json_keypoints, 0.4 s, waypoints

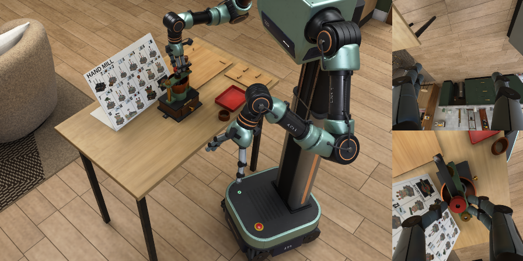R 384 -374 240, -1 -1 -100, -15 99 -1, 37, tips 0 -28 146, 12 26 147, -12 26 146. L 470 333 411, 44 8 -89, -18 98 0, 126, tips 0 75 145, 12 -74 147, -12 -74 147. Base. Camera 817 1032 1382, -24 -64 -73, -93 36 -2
{"right": {"points": [384.8, -372.8, 359.8, 388.5, -401.9, 240.0, 379.9, -345.9, 239.6], "thumb": [0.0, -27.6, 145.5], "index": [11.5, 26.5, 146.6], "middle": [-11.5, 26.1, 146.3]}, "left": {"points": [417.0, 322.7, 517.7, 457.2, 404.6, 410.9, 483.0, 260.8, 410.3], "thumb": [0.0, 75.1, 145.4], "index": [11.5, -74.1, 146.5], "middle": [-11.5, -74.1, 146.5]}, "base": [0.0, 0.0, 0.000]}

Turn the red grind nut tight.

{"right": {"points": [385.0, -372.5, 360.0, 409.5, -386.5, 240.2, 360.9, -360.9, 239.8], "thumb": [0.0, -25.1, 145.5], "index": [11.5, 24.0, 146.6], "middle": [-11.5, 24.1, 146.3]}, "base": [0.2, -0.1, 0.000]}
